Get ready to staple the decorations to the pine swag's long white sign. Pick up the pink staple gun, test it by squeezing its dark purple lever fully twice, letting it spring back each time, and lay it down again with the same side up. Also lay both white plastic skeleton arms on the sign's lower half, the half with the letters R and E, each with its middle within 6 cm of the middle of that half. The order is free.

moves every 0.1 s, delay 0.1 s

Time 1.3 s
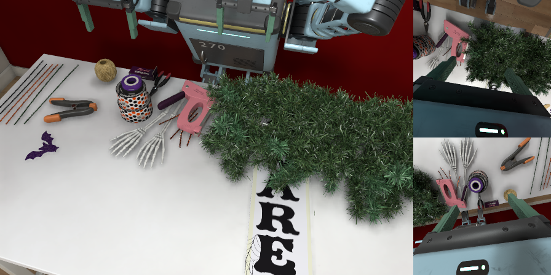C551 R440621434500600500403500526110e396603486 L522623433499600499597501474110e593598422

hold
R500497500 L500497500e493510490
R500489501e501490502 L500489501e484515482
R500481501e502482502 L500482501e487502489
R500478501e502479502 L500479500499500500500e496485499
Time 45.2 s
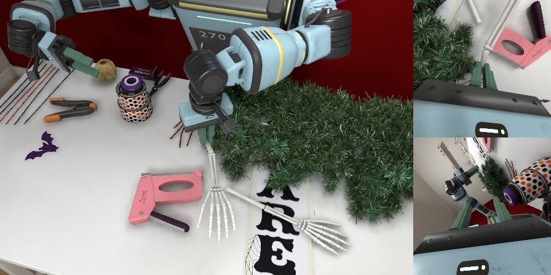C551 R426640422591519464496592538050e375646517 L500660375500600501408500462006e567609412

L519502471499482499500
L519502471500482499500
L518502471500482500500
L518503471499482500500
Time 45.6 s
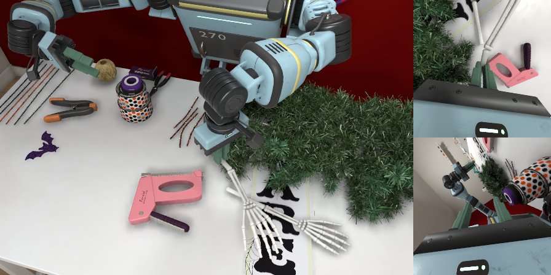C551 R426640422591519464496592538050e375646517 L508661362500600501421500438006e567611411

L519510473499483500500
L520521475500484500500
L519531479500486499500
L517539485500490499500
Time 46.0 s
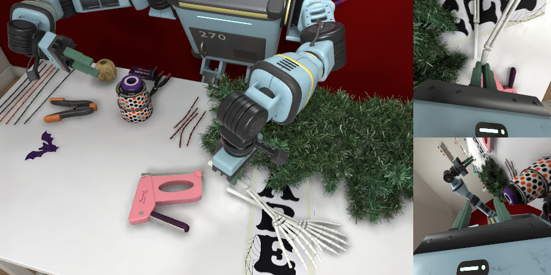C551 R426640422591519464496592538050e375646517 L516666351499600501440500420006e566617410

L513540490499494500500
L510537494499496500500
L506531496500497500500
L502524498
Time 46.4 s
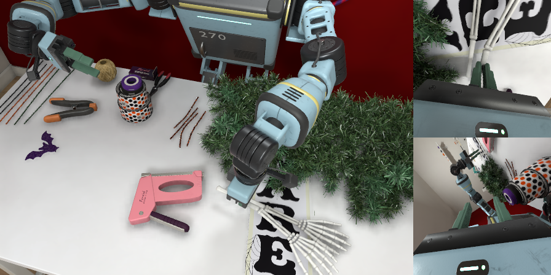C551 R426640422591519464496592538050e375646517 L522682346500600500449500414006e568625408

L500515500
L500506501
hold
L500500500
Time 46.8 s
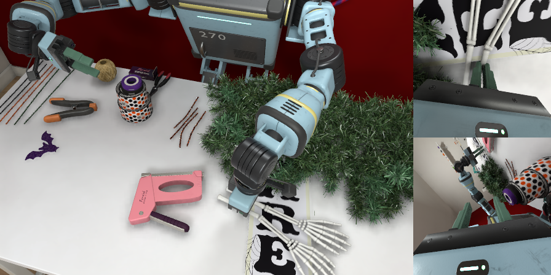C551 R426640422591519464496592538050e375646517 L523689345500600500450500413006e569629407

hold
L500500500500500500516
hold
L500500500
hold
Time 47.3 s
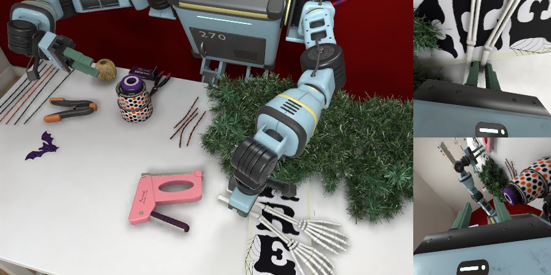C551 R426640422591519464496592538050e375646517 L523689345500600500450500413022e569629407

hold
hold
L500486500
L500471500
L500460501
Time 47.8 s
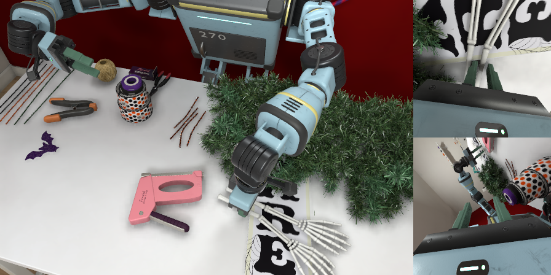C551 R426640422591519464496592538050e375646517 L523685345500600500450500413022e569628407

L501459503500500500505
L503458507e506474505
L507459514500500500509e517469506
L511460523e530469507
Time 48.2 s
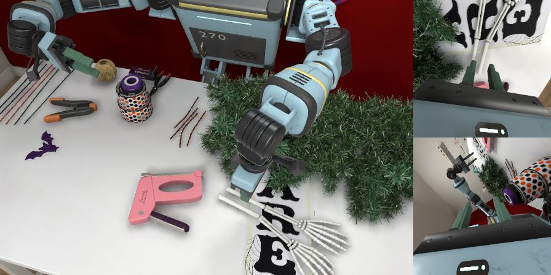C551 R426640422591519464496592538050e375646517 L524668348500600500450500413034e569619409

L513463530501500500509
L515467533
L515467534501500500510
L515467534
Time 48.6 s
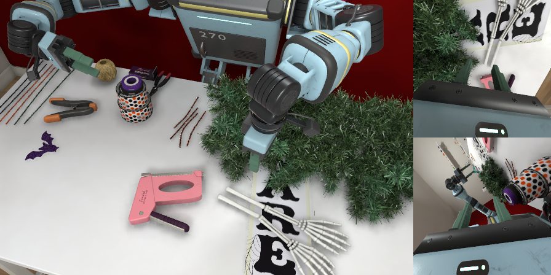C551 R426640422591519464496592538050e375646517 L529652360500600500450500413052e584606412

L514468533500500500505
L512473529
L510480522
L506489512
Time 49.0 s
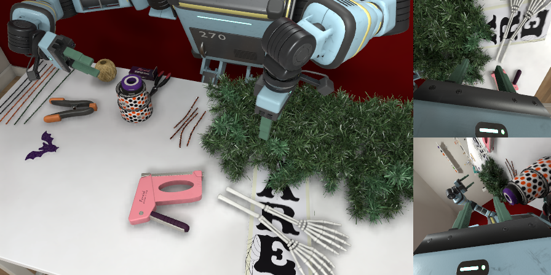C551 R426640422591519464496592538050e375646517 L535640374500600499450499413060e596598418

hold
hold
hold
hold
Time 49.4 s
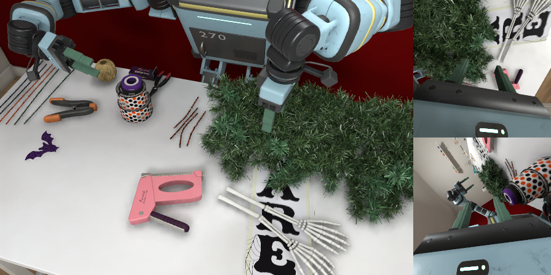C551 R426640422591519464496592538050e375646517 L536638375499600500450500413060e598597419

hold
hold
hold
hold
